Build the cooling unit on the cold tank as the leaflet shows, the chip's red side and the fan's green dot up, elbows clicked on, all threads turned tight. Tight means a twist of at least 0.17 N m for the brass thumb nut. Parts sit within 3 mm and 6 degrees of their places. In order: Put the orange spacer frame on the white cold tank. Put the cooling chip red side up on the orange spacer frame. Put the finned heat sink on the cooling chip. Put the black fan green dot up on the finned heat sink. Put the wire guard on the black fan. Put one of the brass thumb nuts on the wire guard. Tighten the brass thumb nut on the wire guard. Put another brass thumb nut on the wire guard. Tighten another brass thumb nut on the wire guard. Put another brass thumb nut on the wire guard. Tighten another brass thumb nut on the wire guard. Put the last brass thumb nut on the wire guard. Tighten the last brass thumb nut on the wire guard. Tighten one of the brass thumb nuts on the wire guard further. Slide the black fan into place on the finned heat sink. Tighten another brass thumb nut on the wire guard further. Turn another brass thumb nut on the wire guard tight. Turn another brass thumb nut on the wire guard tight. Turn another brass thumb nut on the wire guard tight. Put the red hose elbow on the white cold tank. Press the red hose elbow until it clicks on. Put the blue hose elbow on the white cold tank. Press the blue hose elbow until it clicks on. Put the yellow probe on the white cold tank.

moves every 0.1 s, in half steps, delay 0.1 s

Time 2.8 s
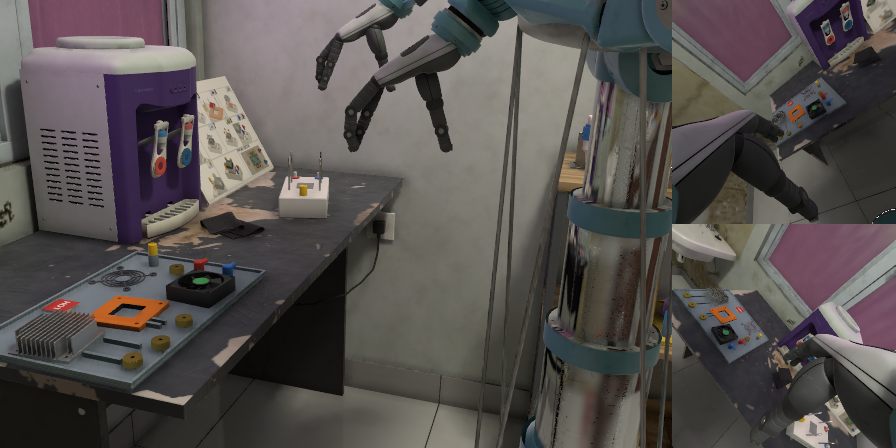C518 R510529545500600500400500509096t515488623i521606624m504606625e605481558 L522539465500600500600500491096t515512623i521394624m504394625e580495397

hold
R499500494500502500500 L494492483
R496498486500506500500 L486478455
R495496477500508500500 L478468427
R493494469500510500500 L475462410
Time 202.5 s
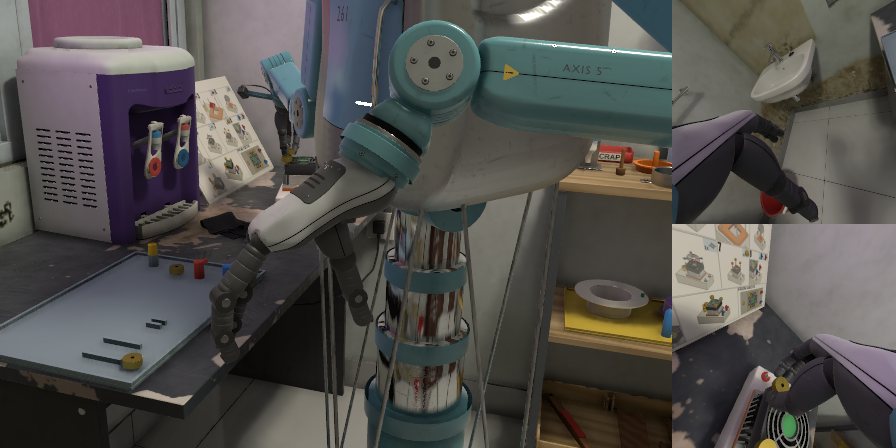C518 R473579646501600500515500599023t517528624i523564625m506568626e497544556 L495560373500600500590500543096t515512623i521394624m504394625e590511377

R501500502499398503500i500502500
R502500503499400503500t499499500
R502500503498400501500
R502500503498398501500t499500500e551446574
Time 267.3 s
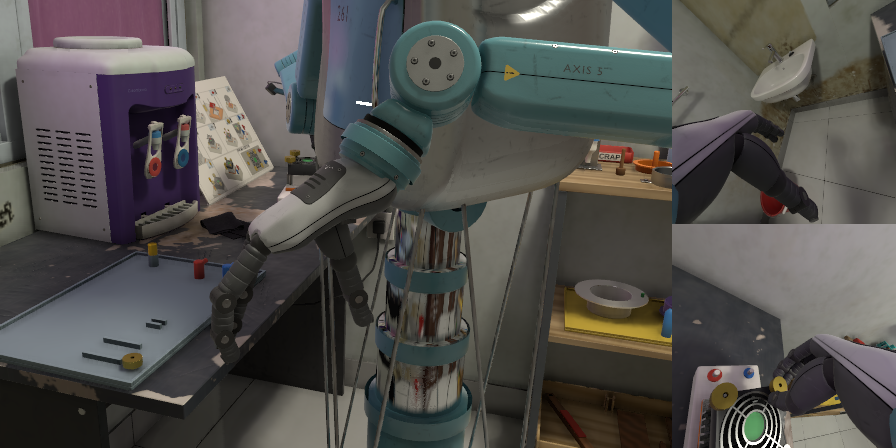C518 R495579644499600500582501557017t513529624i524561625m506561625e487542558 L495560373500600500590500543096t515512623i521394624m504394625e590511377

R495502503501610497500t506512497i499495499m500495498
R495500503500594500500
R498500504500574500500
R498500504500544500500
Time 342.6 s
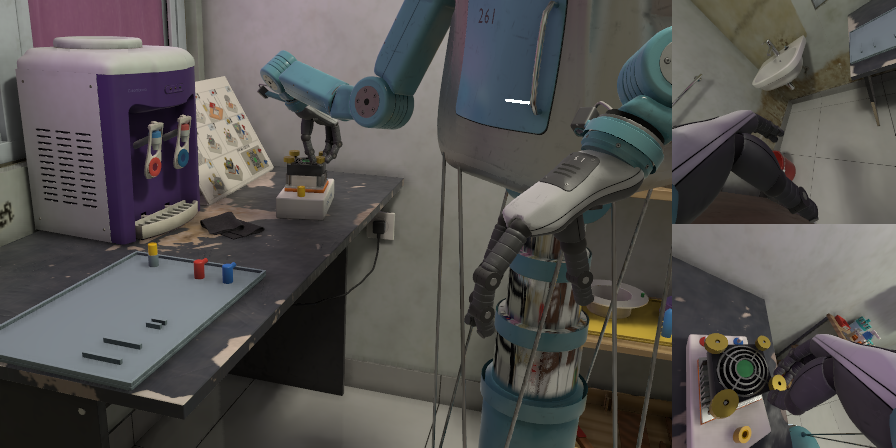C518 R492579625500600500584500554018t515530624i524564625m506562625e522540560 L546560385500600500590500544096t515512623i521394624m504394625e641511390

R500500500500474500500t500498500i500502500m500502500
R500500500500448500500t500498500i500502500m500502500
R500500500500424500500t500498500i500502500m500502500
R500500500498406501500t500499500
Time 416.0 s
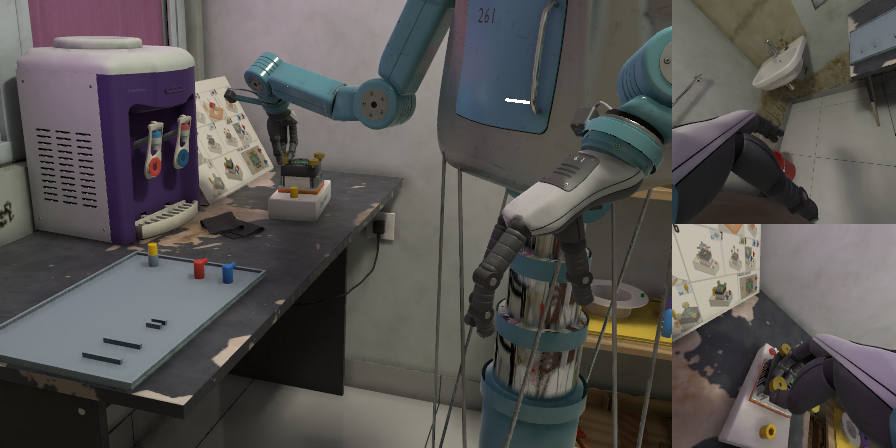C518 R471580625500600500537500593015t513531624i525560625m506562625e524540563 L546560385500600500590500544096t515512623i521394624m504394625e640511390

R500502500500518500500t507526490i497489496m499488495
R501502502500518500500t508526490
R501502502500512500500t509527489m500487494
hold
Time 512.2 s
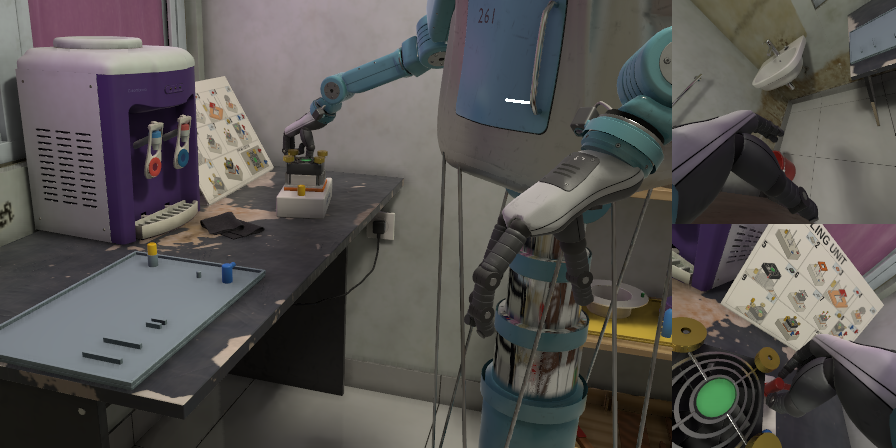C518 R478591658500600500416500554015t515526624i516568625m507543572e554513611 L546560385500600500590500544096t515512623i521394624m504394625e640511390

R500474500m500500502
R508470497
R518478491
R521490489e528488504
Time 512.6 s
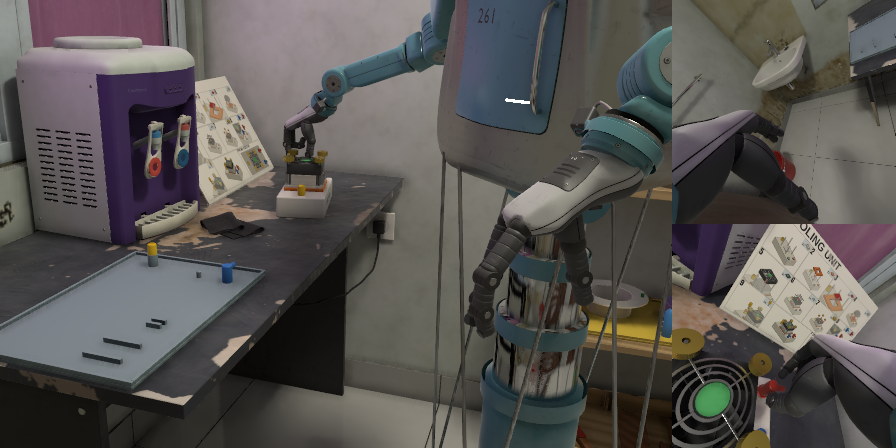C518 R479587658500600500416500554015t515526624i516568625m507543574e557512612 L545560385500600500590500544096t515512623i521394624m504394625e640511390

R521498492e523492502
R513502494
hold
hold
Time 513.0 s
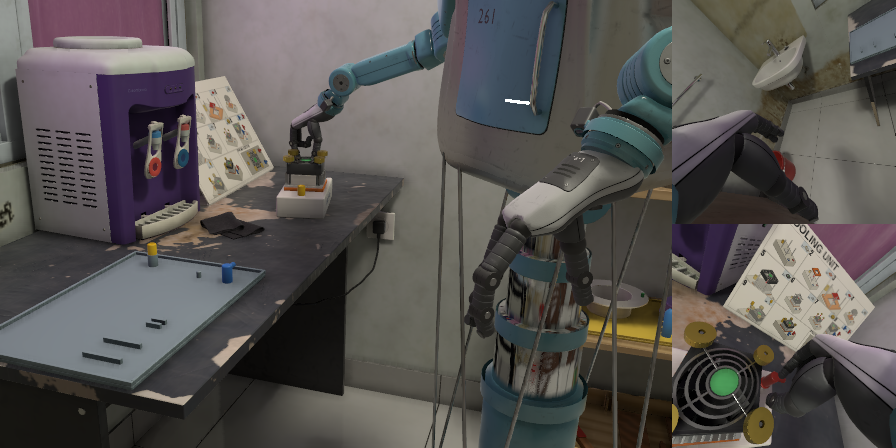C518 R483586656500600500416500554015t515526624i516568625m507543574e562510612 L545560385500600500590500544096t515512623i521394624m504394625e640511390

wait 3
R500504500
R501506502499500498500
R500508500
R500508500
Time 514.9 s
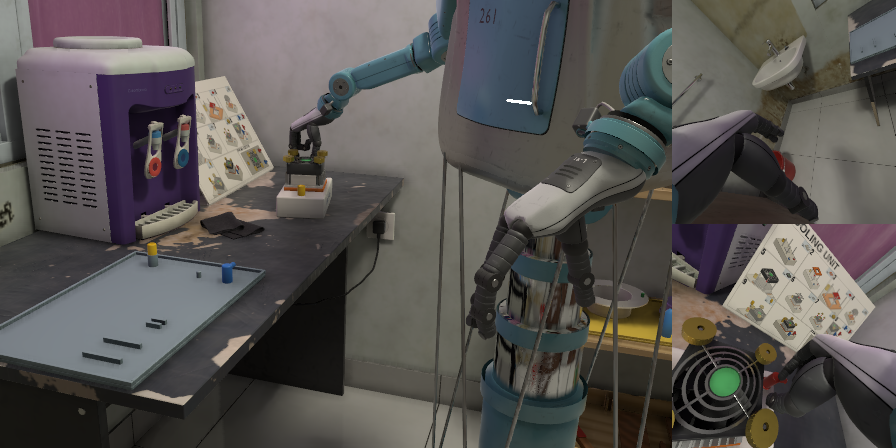C518 R482588657498600501416498554013t515526624i515564624m507543574e560512612 L546560385500600500590500544096t515512623i521394624m504394625e640511390

R507536496i499510503
R507538496i499511503
R498504504499500498500i499513503
Ri499514503
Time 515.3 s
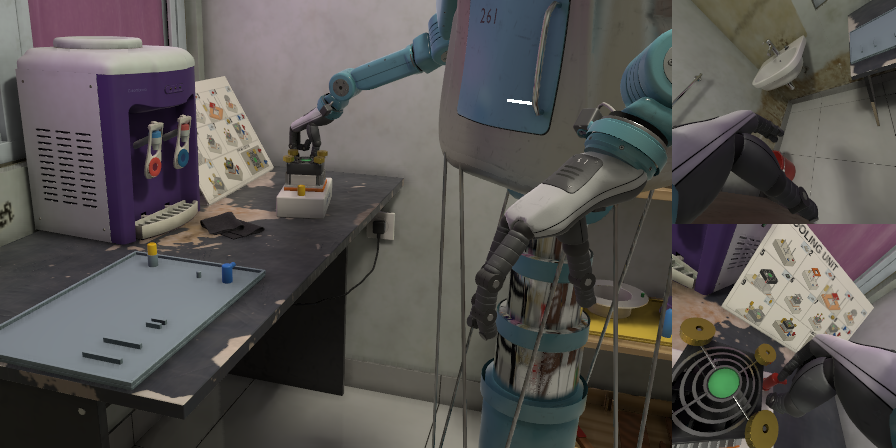C518 R481588657497600501416497554012t515526624i515563624m507543574e560512612 L546560385500600500590500544096t515512623i521394624m504394625e640511390

Ri499512502
Ri500498499
R501498497500500500500i501493498
R502500499
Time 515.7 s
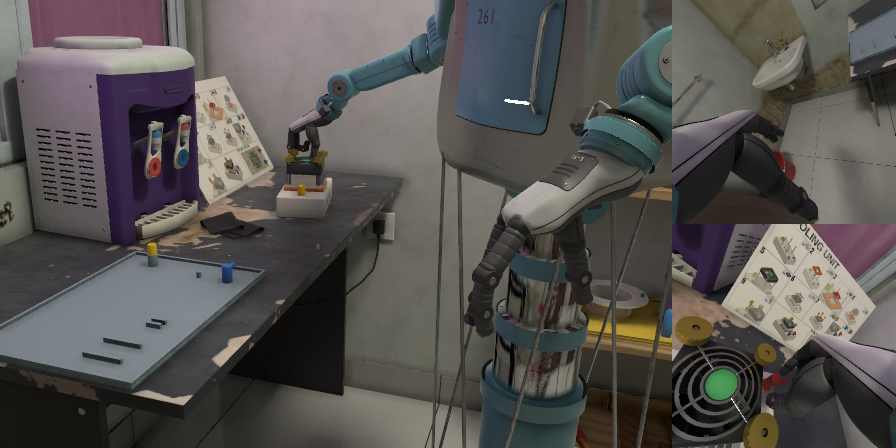C518 R481589657498600501416498554019t515526624i515576627m507543574e560512612 L546560385500600500590500544096t515512623i521394624m504394625e640511390

R500498500t500499500i500497499
R501486502
R500472500
R497458495
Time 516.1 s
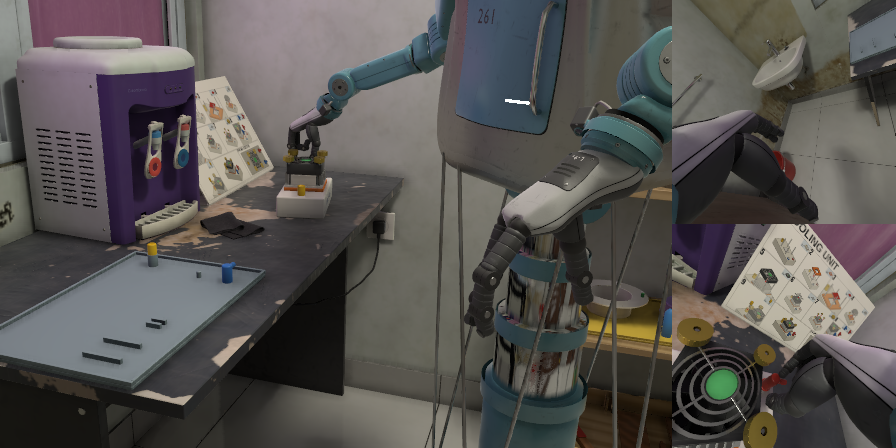C518 R481588657498600501416497554016t515525624i515570625m507543574e560511612 L545560386500600500590500544096t515512623i521394624m504394625e640511390

R492446486
R478434471
R467430454
R456436436
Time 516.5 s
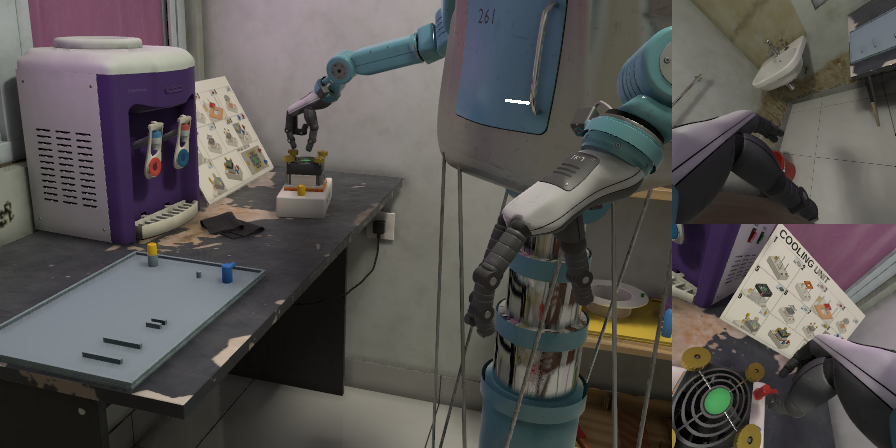C518 R479576654498600501416497554017t515525624i515570625m507543574e564508613 L546560386500600500590500544096t515512623i521394624m504394625e640511390

R451446420
R449456409
R451464406
R453474402499500498500
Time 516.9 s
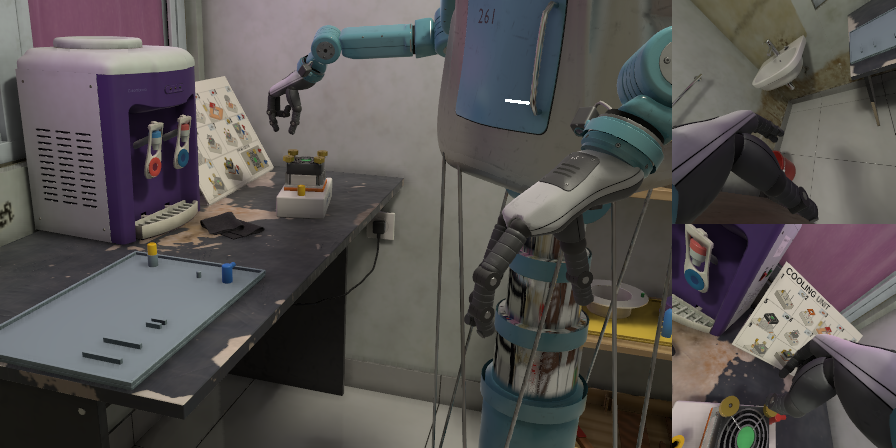C518 R469564638498600501416497554017t515525624i515570625m507543574e562509613 L546560385500600500590500544096t515512623i521394624m504394625e640511390

R457482397e460510499
R461488395
R465492394
R467498393
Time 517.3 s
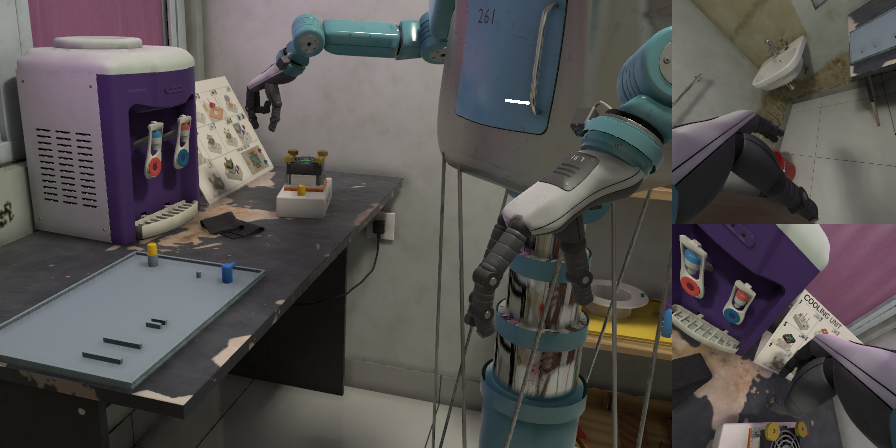C518 R460560616498600501416498555017t515525624i515570625m507543574e554512612 L545560386500600500590500544096t515512623i521394624m504394625e640511390

R470504391
R475508391
R479512391e440520476
R484516390499500498500
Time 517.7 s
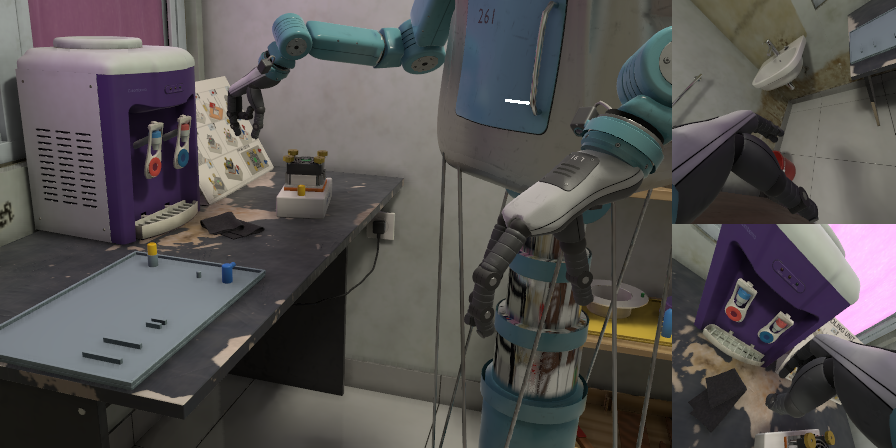C518 R454560593498600501416498555017t515525624i515570625m507543574e543517608 L545560386500600500590500544096t515512623i521394624m504394625e640511390

R487520391
R491524390
R494528391
R497532392
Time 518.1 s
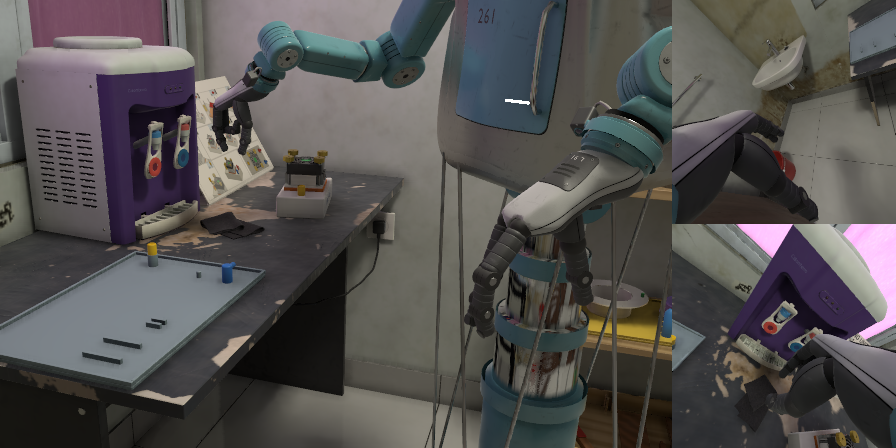C518 R451564569499600501416498555017t515525624i515570625m507543574e531524599 L545560386500600500590500544096t515512623i521394624m504394625e640511390

R499536392
R505538394
R507542397e483532426
R511548399497500499500e488528427
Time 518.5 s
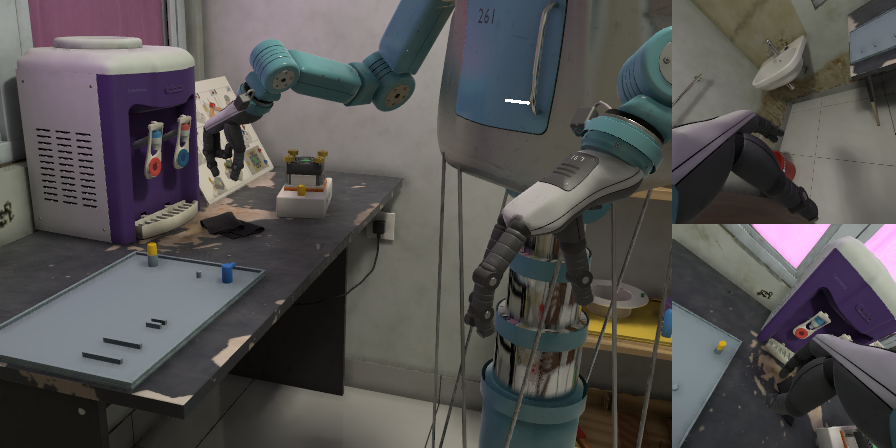C518 R451571546499600501416499555017t515525624i515570625m507543574e525533583 L545560385500600500590500544096t515512623i521394624m504394625e640511390

R512552406
R514554416
R514554428
R514554442
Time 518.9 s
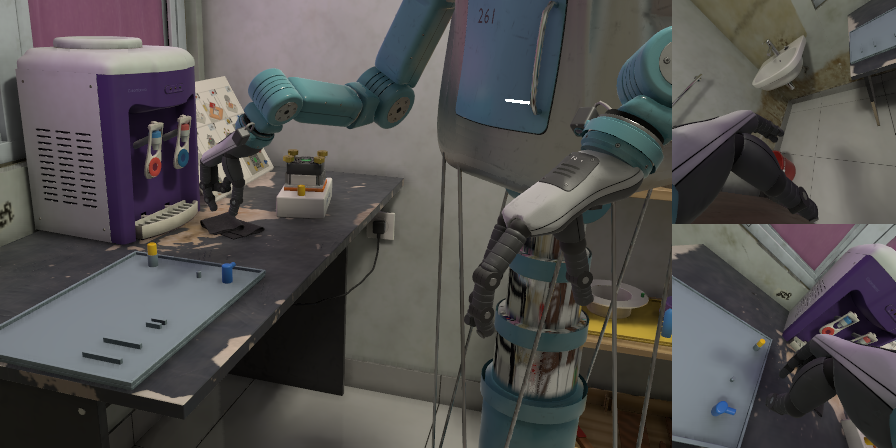C518 R453582526500600500416500555017t515525624i515570625m507543574e523539567 L545560385500600500590500544096t515512623i521394624m504394625e640511390

R511550458
R508544474
R505536485
R503520493
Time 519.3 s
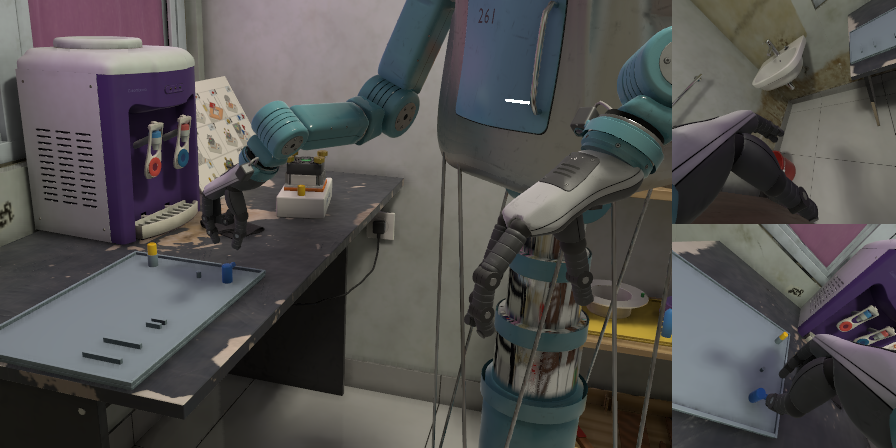C518 R456593516499600500416500555017t515525624i515570625m507543574e525541559 L546560385500600500590500544096t515512623i521394624m504394625e640511390

hold
hold
hold
hold
R499514503501500497500
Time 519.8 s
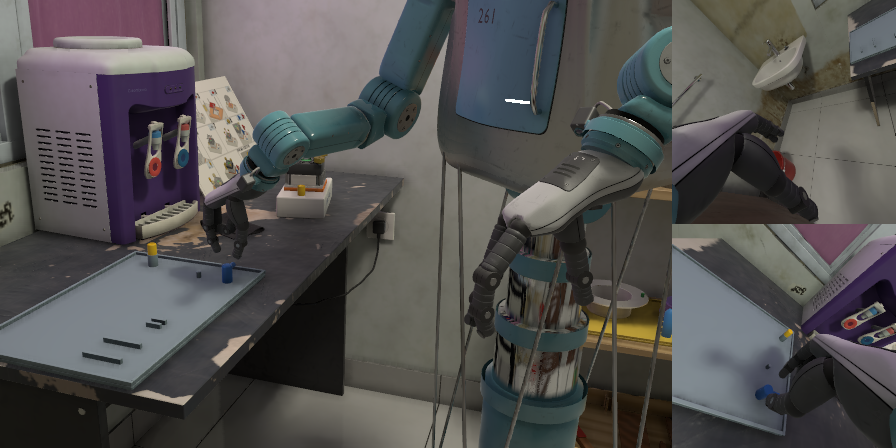C518 R456596515499600500416500555017t515525624i515570625m507543574e525541558 L546560385500600500590500544096t515512623i521394624m504394625e640511390

R498528504
R497532502
R498530501
R500524500e497500499
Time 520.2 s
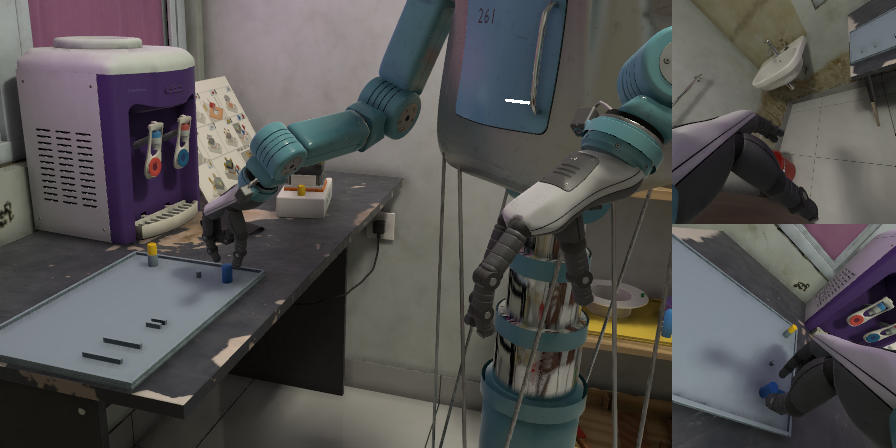C518 R456601516501600500416500555017t515525624i515570625m507543574e525541557 L545560385500600500590500544096t515512623i521394624m504394625e640511390

R502518499e496498500
hold
hold
R500500500
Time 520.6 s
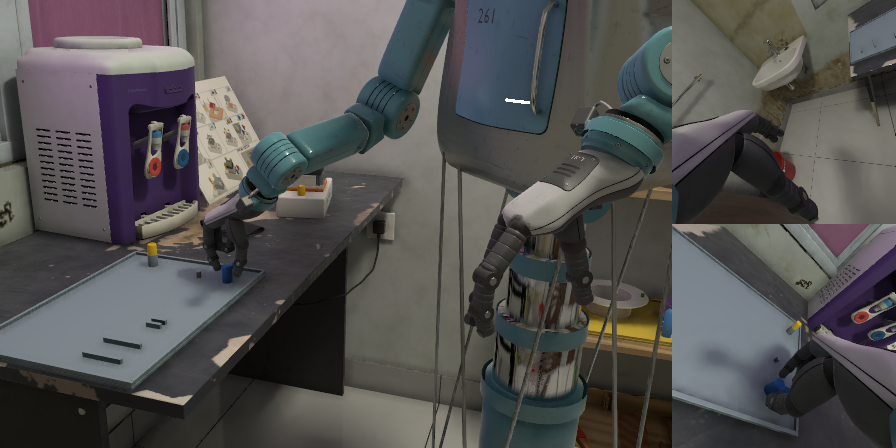C518 R456604516501600500416500555017t515525624i515570625m507543574e524541556 L546560386500600500590500544096t515512623i521394624m504394625e640511390

hold
Rt500503500i500497500
Rt500505500i500495500
Ri500495500
Rt500505500i500494500
Rt500504500i500494500
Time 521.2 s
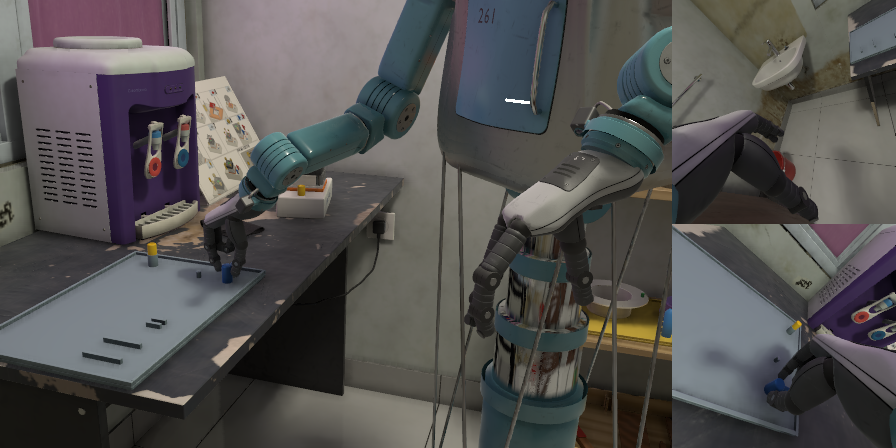C518 R456604516501600500416500555010t515529624i515565626m507543574e524541556 L546560385500600500590500544096t515512623i521394624m504394625e640511390

Rt500504500i501494500
Rt500502500i501494500
Rt500503499i501496499
Rt501508497i501492497m500500498
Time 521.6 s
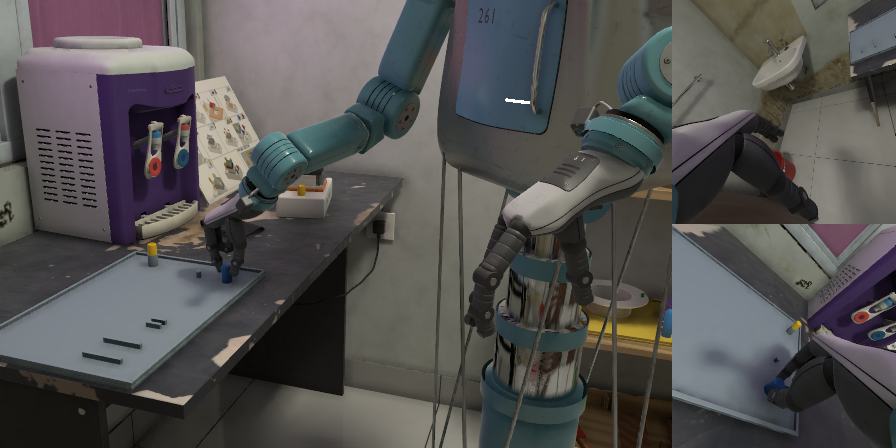C518 R456604516500600500416500555006t515531625i516560626m507543574e524541556 L546560385500600500590500544096t515512623i521394624m504394625e640511390

Rt501513496i502489496m500500497
Rt501514496i502488496
Ri502488496m500500497
Rm500500497
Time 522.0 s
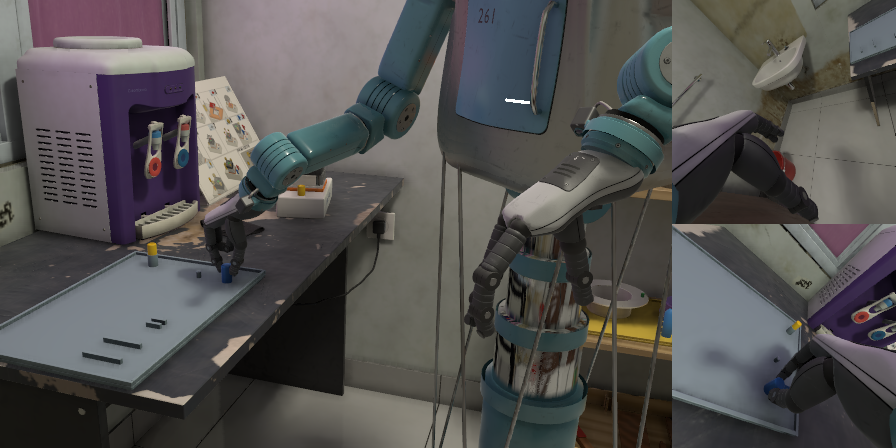C518 R456604516501600500416500555004t515533624i516560626m507543571e524541556 L546560385500600500590500544096t515512623i521394624m504394625e640511390

Rm500500497
Rm500500497
R500498500
R500492500m500500497
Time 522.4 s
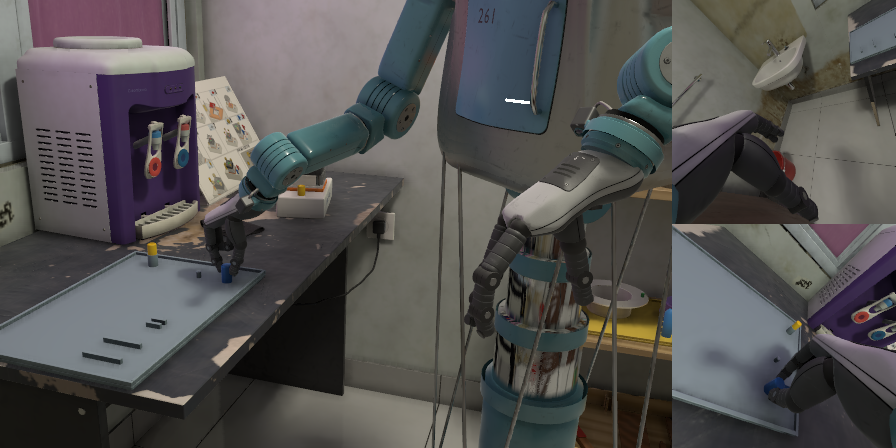C518 R456604516501600500416500555004t515533624i516560626m507544568e524541556 L546560385500600500590500544096t515512623i521394624m504394625e640511390

R500484500
R501480502t502513496m500500497
R500476500
R499470503
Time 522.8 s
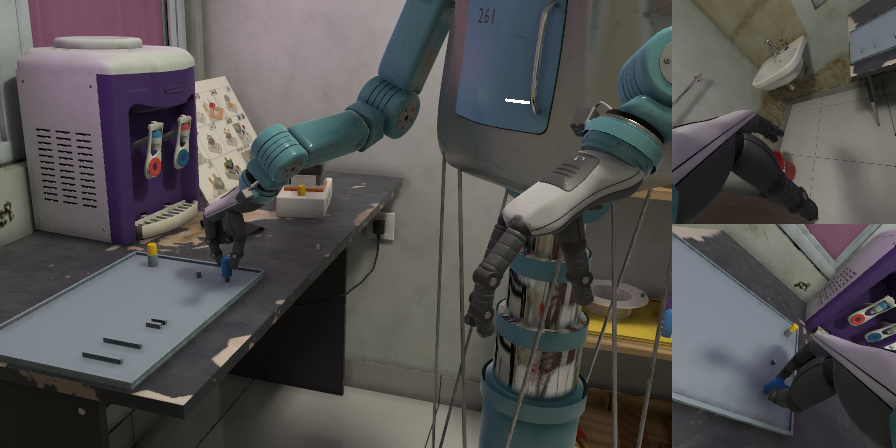C518 R456601516501600500416500555004t515533624i516560626m507544565e525541557 L546560385500600500590500544096t515512623i521394624m504394625e640511390

R499460506m500501498
R495446519
R493432535
R491426555
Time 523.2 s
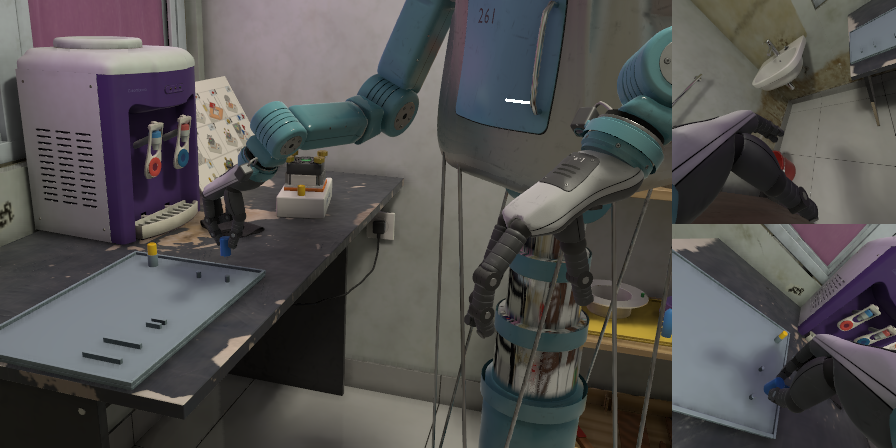C518 R455591519500600500416500555004t516533624i516560626m507545563e524540560 L546560385500600500590500544096t515512623i521394624m504394625e640511390

R489426570e492482564
R492430582e495476571
R494434589e500474573
R497440591e507470573
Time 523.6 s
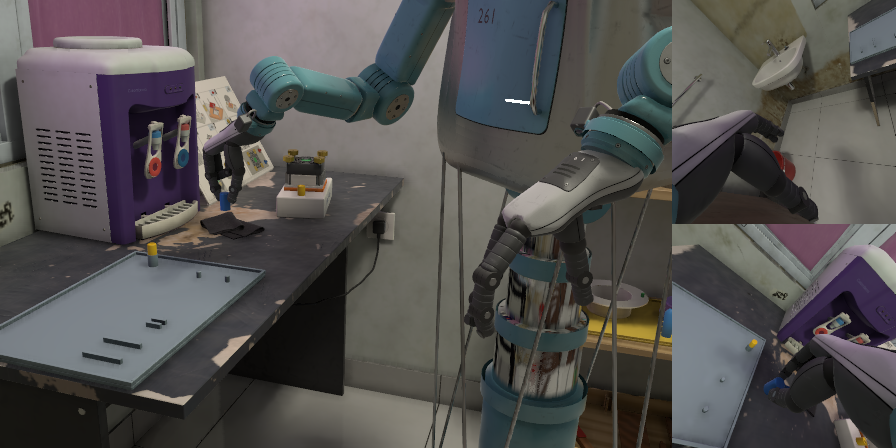C518 R453575534500600500416500555004t516533624i516560626m507545563e523537573 L545560385500600500590500544096t515512623i521394624m504394625e640511390

R500446594e511466575
R502450598
R505454600
R508458601500498500500 L500500500
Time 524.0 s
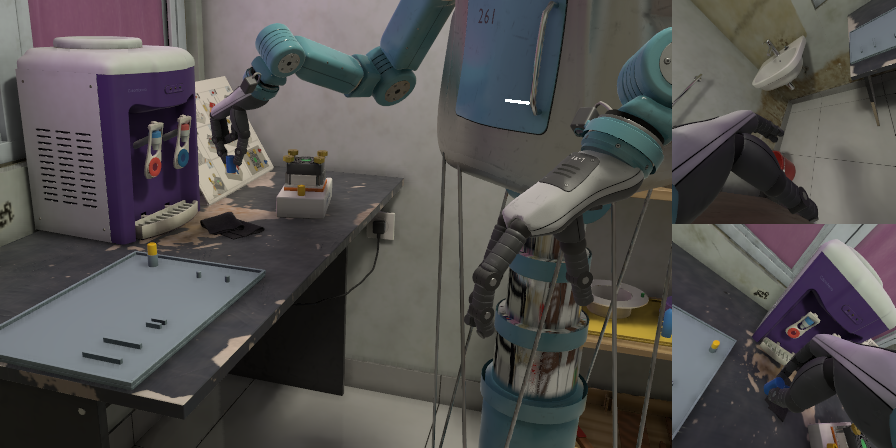C518 R453563555500600500416500555004t516533624i516560626m507545563e526530589 L545560386500600500590500544096t515512623i521394624m504394625e640511390

R511460601500496500500
R515464604502494499500
R519468603
R522472604501496502500
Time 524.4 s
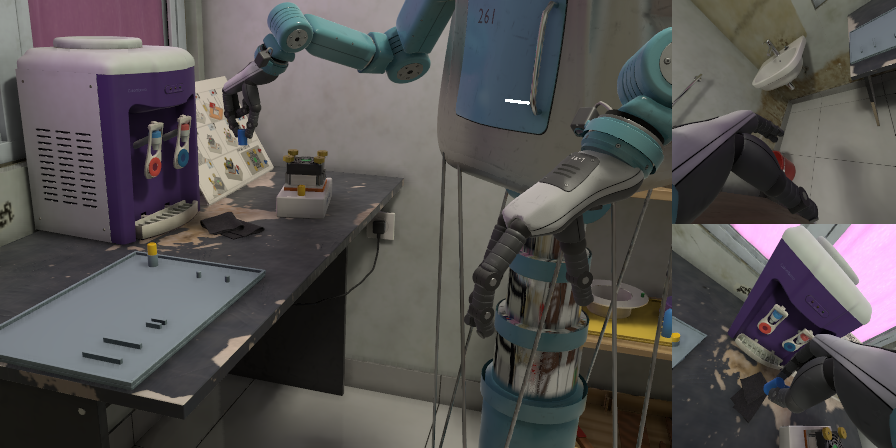C518 R456555577501600500414501552004t516533624i516560626m507545563e535520604 L545560385500600500590500544096t515512623i521394624m504394625e641511390

R525476605501496502500
R527480605500496500500
R530486606500496500500
R535492606502496499500
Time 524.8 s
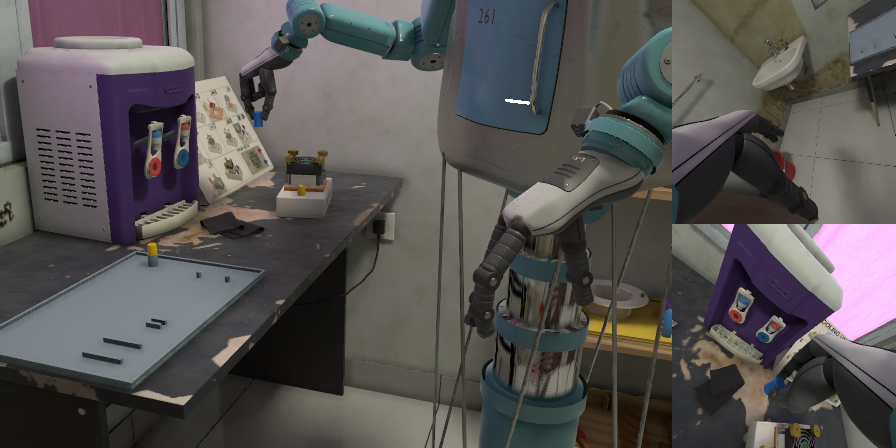C518 R462550599500600499413501549004t516533624i516560626m507545563e550515611 L546560385500600500590500544096t515512623i521394624m504394625e641511390

R538496603503496501500e561478507
R541502601501496502500
R546510601500496500500
R548520597500496500500
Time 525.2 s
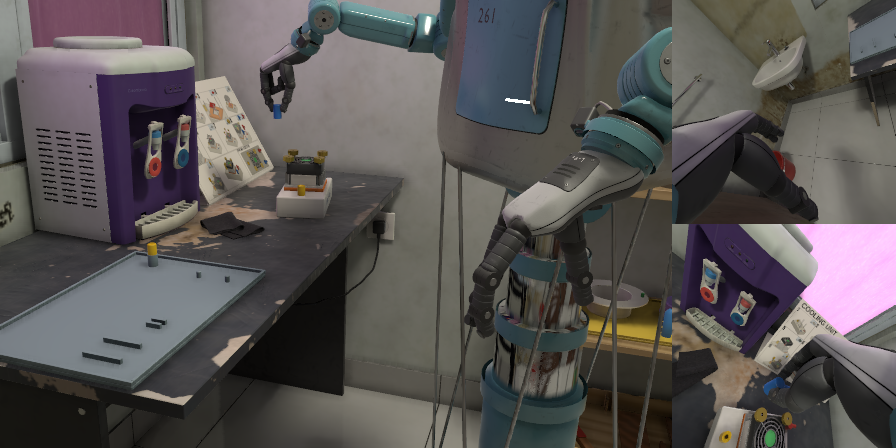C518 R470550621500600500411500546004t516533624i516560626m507545563e563510612 L546560386500600500590500544096t515512623i521394624m504394625e641511390

R549526594500496500500
R551536591502496499500e529504489
R553546585502496499500e520518483
R549560576501496502500t503513496
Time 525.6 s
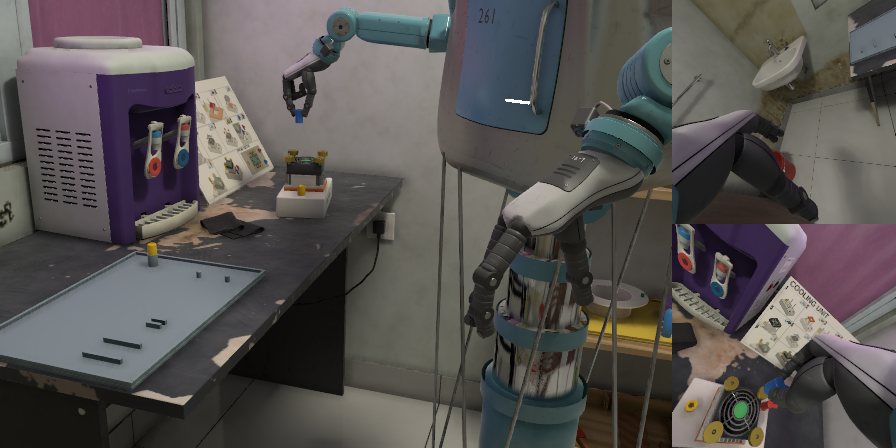C518 R481557642500600500410500543004t516533624i516560626m507545563e571509611 L546560385500600500590500544096t515512623i521394624m504394625e640511390

R547570565501496502500
R539576551500496500500
R530576538502496499500
R520572525502496499500
